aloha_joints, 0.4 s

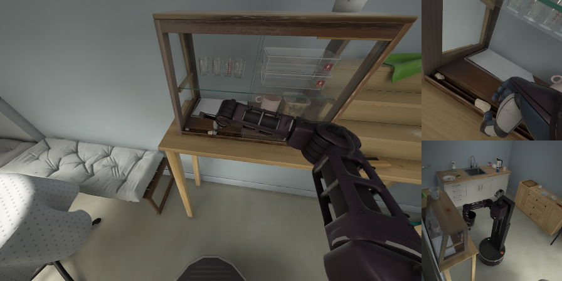R joints 84 27 -87 91 51 -69 85, 605 -18 1041, 5 25 -97, 99 -17 0, 13, tips 14 21 90, 15 57 91, 5 37 62, -8 34 55, -18 33 50. Torso joints 729. Base. Head 0 45. Camera 133 -3 1452, 71 0 -71, 0 -100 0
[1.464, 0.473, -1.515, 1.583, 0.882, -1.199, 1.476, 0.17, 0.014, 0.021, 0.090, 0.015, 0.057, 0.091, 0.005, 0.037, 0.062, -0.008, 0.034, 0.055, -0.018, 0.033, 0.050, 0.729, 0.000, 0.000, 0.000, -0.001, 0.784]

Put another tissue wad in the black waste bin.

[1.430, 0.425, -1.525, 1.522, 0.847, -1.170, 1.479, 0.08, 0.015, 0.023, 0.090, 0.014, 0.056, 0.091, 0.005, 0.037, 0.062, -0.008, 0.034, 0.055, -0.018, 0.033, 0.050, 0.729, 0.000, 0.000, 0.000, -0.002, 0.784]
